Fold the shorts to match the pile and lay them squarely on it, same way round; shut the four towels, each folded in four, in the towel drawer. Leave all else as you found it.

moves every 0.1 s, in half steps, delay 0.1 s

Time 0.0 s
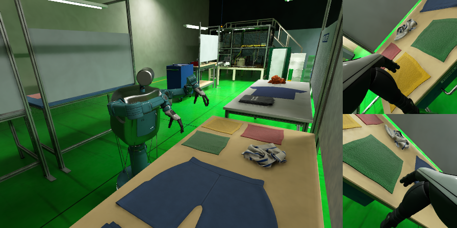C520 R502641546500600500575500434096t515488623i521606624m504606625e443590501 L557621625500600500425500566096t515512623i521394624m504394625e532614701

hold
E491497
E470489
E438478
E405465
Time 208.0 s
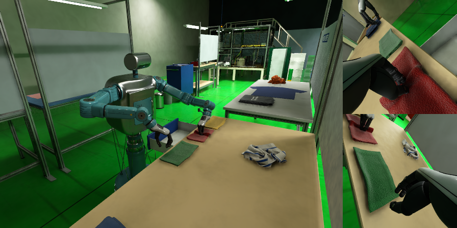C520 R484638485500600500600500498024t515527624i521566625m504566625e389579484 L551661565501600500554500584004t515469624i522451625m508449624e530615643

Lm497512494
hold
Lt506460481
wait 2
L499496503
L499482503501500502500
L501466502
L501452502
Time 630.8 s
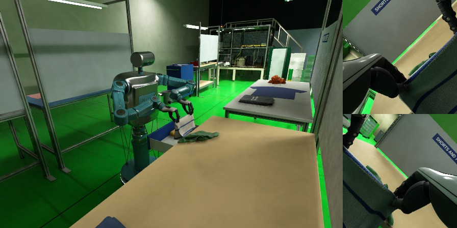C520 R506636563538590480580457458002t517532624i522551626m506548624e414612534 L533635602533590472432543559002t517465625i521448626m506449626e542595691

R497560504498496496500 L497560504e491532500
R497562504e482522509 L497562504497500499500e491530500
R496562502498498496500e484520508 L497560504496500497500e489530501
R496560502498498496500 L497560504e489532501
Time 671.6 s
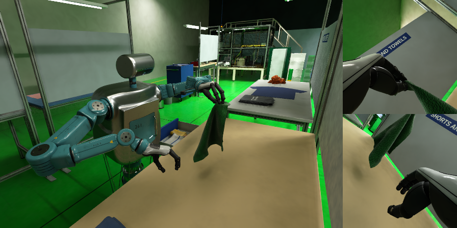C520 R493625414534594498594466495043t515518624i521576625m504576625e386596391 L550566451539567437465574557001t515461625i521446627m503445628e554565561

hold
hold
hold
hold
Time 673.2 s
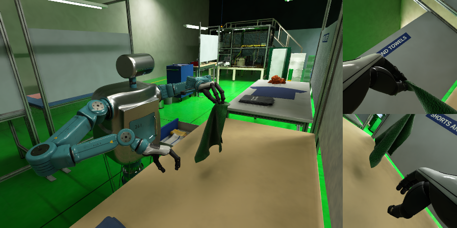C520 R493625414534594498594466495043t515518624i521576625m504576625e386596391 L550566451539567437465574557001t515461625i521446627m503445628e554565561

hold
hold
hold
hold
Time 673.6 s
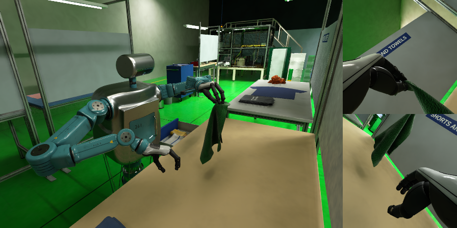C520 R493625414534594498594466495043t515518624i521576625m504576625e386596391 L550566451539567437465574557001t515461625i521446627m503445628e554565561

hold
hold
hold
hold
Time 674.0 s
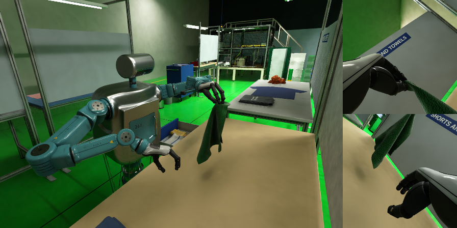C520 R493625414534594498594466495043t515518624i521576625m504576625e386596391 L550566451539567437465574557001t515461625i521446627m503445628e554565561

hold
hold
hold
hold
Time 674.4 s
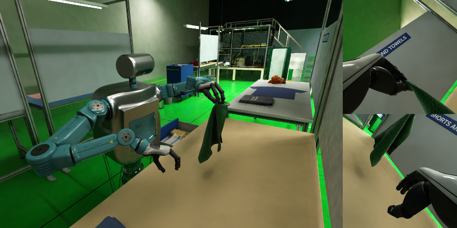C520 R493625414534594498594466495043t515518624i521576625m504576625e386596391 L550566451539567437465574557001t515461625i521446627m503445628e554565561

hold
hold
hold
hold
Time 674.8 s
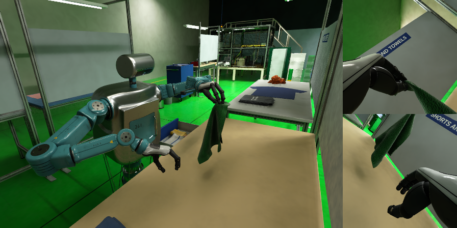C520 R493625414534594498594466495043t515518624i521576625m504576625e386596391 L550566451539567437465574557001t515461625i521446627m503445628e554565561

hold
hold
hold
hold
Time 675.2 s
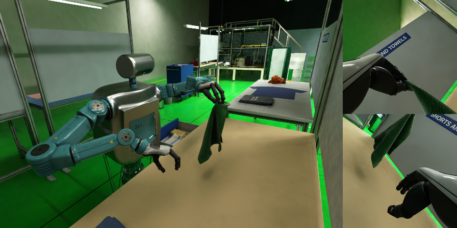C520 R493625414534594498594466495043t515518624i521576625m504576625e386596391 L550566451539567437465574557001t515461625i521446627m503445628e554565561

hold
hold
hold
hold
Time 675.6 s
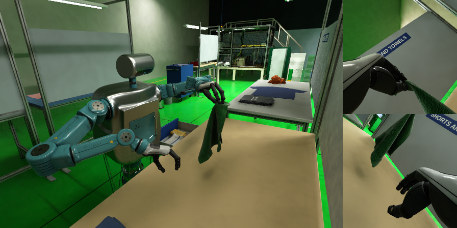C520 R493625414534594498594466495043t515518624i521576625m504576625e386596391 L550566451539567437465574557001t515461625i521446627m503445628e554565561

hold
hold
hold
hold
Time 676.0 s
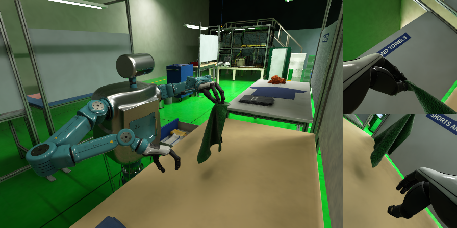C520 R493625414534594498594466495043t515518624i521576625m504576625e386596391 L550566451539567437465574557001t515461625i521446627m503445628e554565561

hold
hold
hold
hold
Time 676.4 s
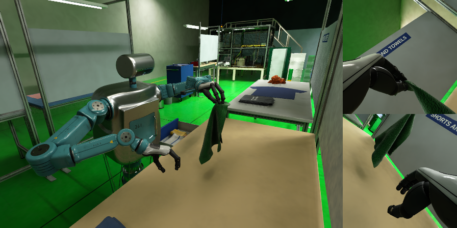C520 R493625414534594498594466495043t515518624i521576625m504576625e386596391 L550566451539567437465574557001t515461625i521446627m503445628e554565561

hold
hold
hold
hold
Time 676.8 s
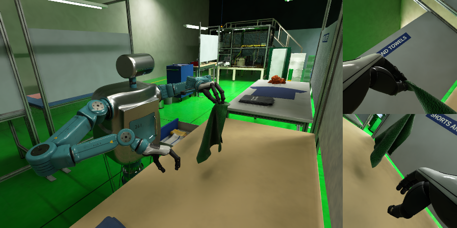C520 R493625414534594498594466495043t515518624i521576625m504576625e386596391 L550566451539567437465574557001t515461625i521446627m503445628e554565561

hold
hold
hold
hold
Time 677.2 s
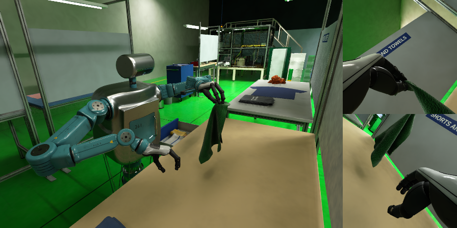C520 R493625414534594498594466495043t515518624i521576625m504576625e386596391 L550566451539567437465574557001t515461625i521446627m503445628e554565561

hold
hold
hold
hold
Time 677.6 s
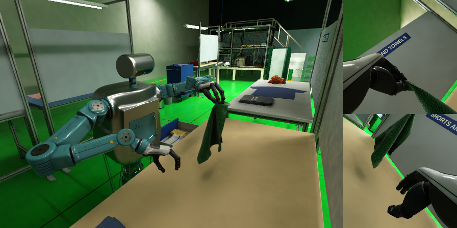C520 R493625414534594498594466495043t515518624i521576625m504576625e386596391 L550566451539567437465574557001t515461625i521446627m503445628e554565561

hold
hold
hold
hold
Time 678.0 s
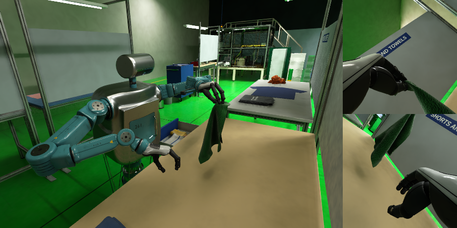C520 R493625414534594498594466495043t515518624i521576625m504576625e386596391 L550566451539567437465574557001t515461625i521446627m503445628e554565561

hold
hold
hold
hold
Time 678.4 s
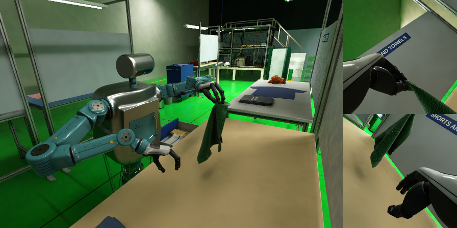C520 R493625414534594498594466495043t515518624i521576625m504576625e386596391 L550566451539567437465574557001t515461625i521446627m503445628e554565561

hold
hold
R507498501506502499500t500502500i500499500m500499500
R514496502513504498500t500506500i500496500m500495500
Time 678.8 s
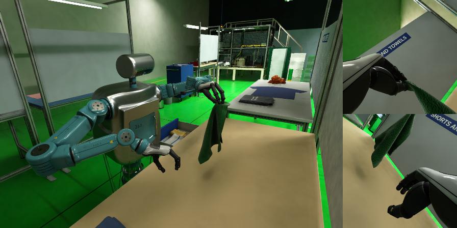C520 R493625414534594498594466495043t515518624i521576625m504576625e386596391 L550566451539567437465574557001t515461625i521446627m503445628e554565561

R521494501519504497500
R525494501523504497500t500505500i500496500m500495500
R530494501527506496500t500504500i500496500m500496500
R532494502530508497500t500499500i500499500m500499500
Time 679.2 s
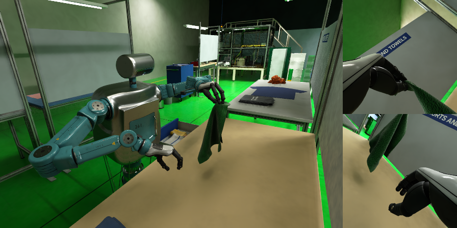C520 R497624415536593509593465488033t515523624i521572625m504571625e388598391 L550566451539567437465574557001t515461625i521446627m503445628e554565561

R535492503531508496500t500509498i500495499m500497499
R536492505533508495500t500501500i500499500m500499500
R536492505536508496500t500506499i500497500m500497500
R537492502536508496500t501513496i500492498m500495498
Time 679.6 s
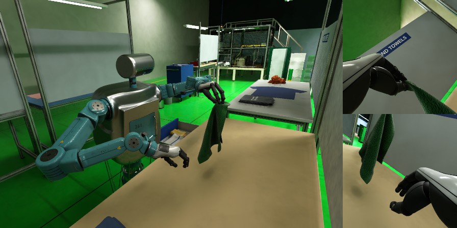C520 R505622416539588528591467475024t515528624i521568625m504568625e394601391 L550566451539567437465574557001t515461625i521446627m503445628e554565561

R537492502533508495500t500498500i500500501m500501500
R538494504533508495500i500503501m500502501
R538494504534510497500
R538494504536510496500t500496501
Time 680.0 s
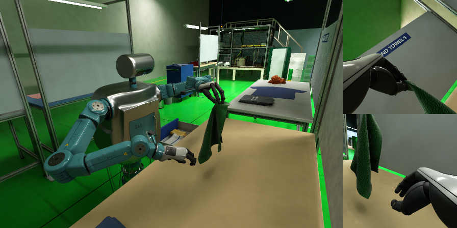C520 R513620418544577547588473462022t515530623i521566625m504567625e400605392 L550566451539567437465574557001t515461625i521446627m503445628e554565561

R536494505535508494500
R536494505533508495500
R538494506534508497500
R538496506534510497500
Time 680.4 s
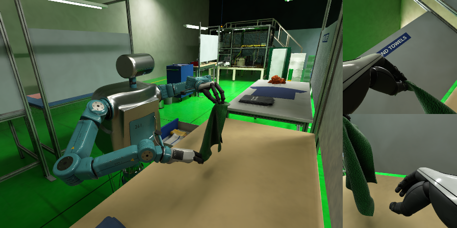C520 R521619419549562562585481451027t515526624i521568625m504568626e405610393 L550566451539567437465574557001t515461625i521446627m503445628e554565561

R534496506533510495500
R531496505530508494500
R529496504527506496500
R527496505523506497500
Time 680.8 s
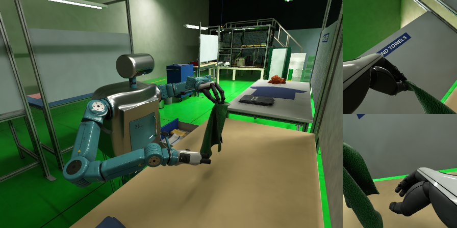C520 R528617421555544571581492442027t515526624i521568625m504568626e411615396 L550566451539567437465574557001t515461625i521446627m503445628e554565561

R521496505519506497500e516508505
R515498504514504497500
R509500500508502498500
hold
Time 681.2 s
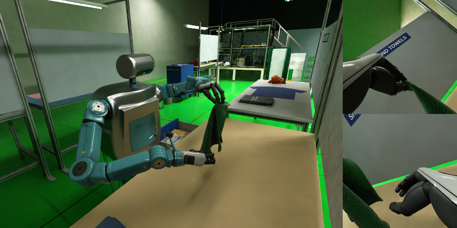C520 R533616422558532575579499439027t515526624i521568625m504568626e415617398 L550567451539567437465574557001t515461625i521446627m503445628e554565561

hold
hold
hold
hold
R498500501
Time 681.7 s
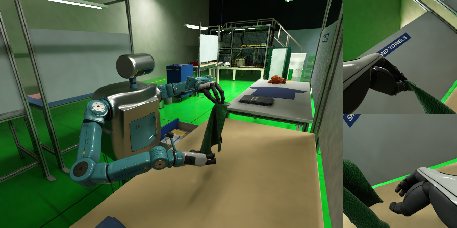C520 R534616422559531575579500439027t515526624i521568625m504568626e415617398 L550566451539567437465574557001t515461625i521446627m503445628e554565561

hold
hold
hold
R508500507
R518500514
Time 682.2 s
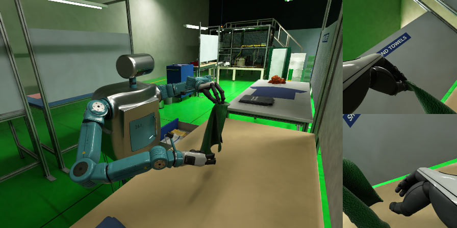C520 R533616422559531575579500439027t515526624i521568625m504568626e415617398 L550566451539567437465574557001t515461625i521446627m503445628e554565561

R529500522501500502500
R534500528
R535502530
R533502531
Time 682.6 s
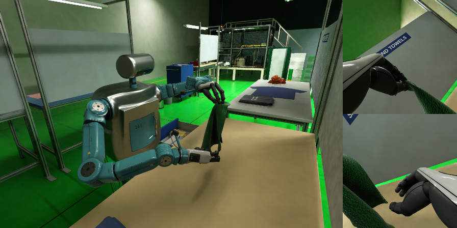C520 R539616427558531575579501439027t515526624i521568625m504568626e421619400 L550566451539567437465574557001t515461625i521446627m503445628e554565561

R532500533
R530500534
R528502535
R527502536
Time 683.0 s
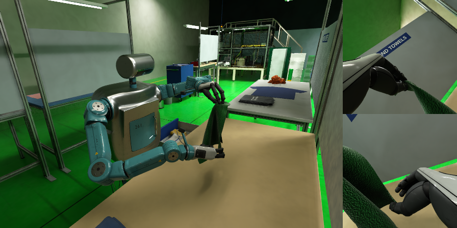C520 R546616434558531575579500439027t515526624i521568625m504568626e428621404 L550566451539567437465574557001t515461625i521446627m503445628e554565561

R521502530
R515500522
R508500512
R504500503502500499500
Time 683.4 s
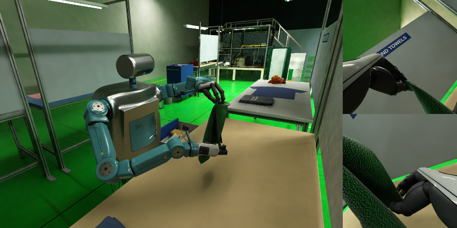C520 R550616440558531575579500439027t515526624i521568625m504568626e433623408 L550566451539567437465574557001t515461625i521446627m503445628e554565561

hold
R500500500
hold
hold
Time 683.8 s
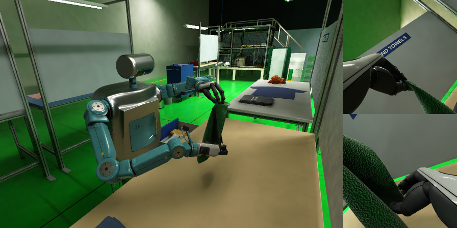C520 R550616440558531575579501439027t515526624i521568625m504568626e434624409 L550566451539567437465574557001t515461625i521446627m503445628e554565561

hold
hold
hold
hold
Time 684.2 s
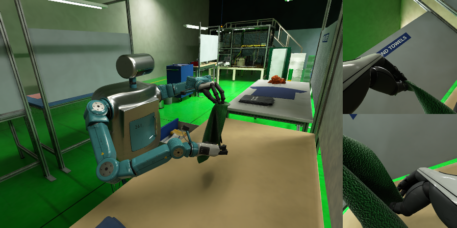C520 R550616440558530575579501439027t515526624i521568625m504568626e434624409 L550566451539567437465574557001t515461625i521446627m503445628e554565561

Rt500503500i500497500m500496500
Rt500505500i500495500m500494500
Rt500505500i500495500m500494500
Rt500504500i500495500m500494500
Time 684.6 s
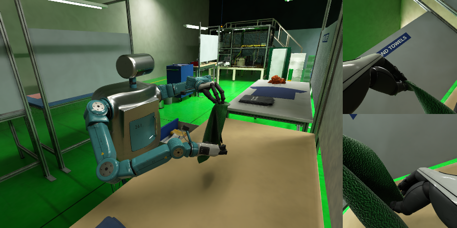C520 R550616440558530575579501439020t515529624i521565625m504563626e434624409 L550566451539567437465574557001t515461625i521446627m503445628e554565561

Rt500504500i500495500m500494500
Rt500504500i500495500m500494499
Rt500504500i500494500m500494499
Rt500504500i500494500m500494500
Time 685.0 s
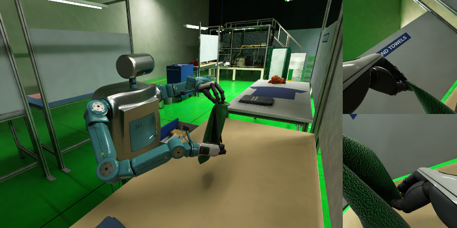C520 R550616440558530575579501439009t515534624i521559626m504556625e434624409 L550566451539567437465574557001t515461625i521446627m503445628e554565561

Rt500504500i500494500
Rt500504500i500494499m500495500
Rt500506500i500493499m500494500
Rt500505499i500493498
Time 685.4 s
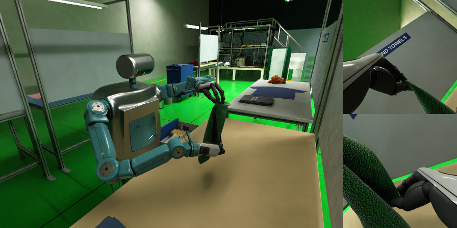C520 R550616440558530575579501439002t515535625i521553626m504551626e434624409 L550566451539567437465574557001t515461625i521446627m503445628e554565561

Rt501511496i499493497m501495497
Rt502527490i498483493m501489494
Rt504540481i497475488m502485491
Rt506542478i499472485m502484490
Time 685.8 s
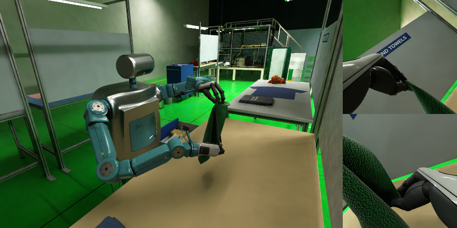C520 R550616440558530575579501439000t514536625i518551626m503550627e434624409 L550566451539567437465574557001t515461625i521446627m503445628e554565561

Rm503485491
Rm503485491
hold
hold
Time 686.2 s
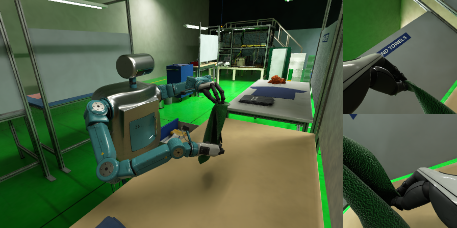C520 R550616440558531575579501439000t515536625i521551626m504549626e434624409 L550566451539567437465574557001t515461625i521446627m503445628e554565561

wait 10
R491498495495500503500 L497502504501500502500
R479496490488502504500 L494504505504498503500
R472492485484502503500 L493504508504496503500
R469494482483502506500 L491506509504496503500
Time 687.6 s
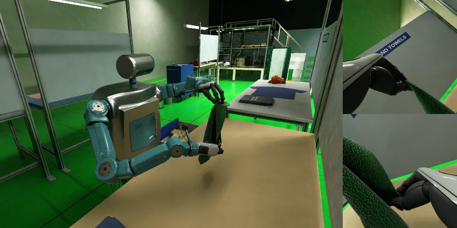C520 R548616439558534574579499438000t515536625i521551626m504549626e432623407 L550567452539568438464573558001t515461625i521446627m503445628e554565561

R464492482480502505500 L491508509506496504500
R460490482477502507500 L490510512507496505500
R456488479475502508500e470470470 L487512513507496505500
R454484478473502509500 L485514514507496505500
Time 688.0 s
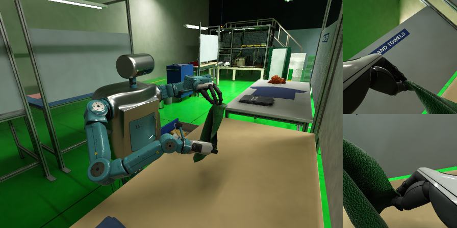C520 R541615435558547567578493437000t516536625i521551626m503549626e427620403 L548569454539572442460570559001t515462625i521446627m503445628e554564561

R453484481471502510500 L487518513507496505500
R453484481471502510500 L487520513508496507500
R454482483471502510500 L487520515510494506500
R454482485471502510500 L485522514509494505500
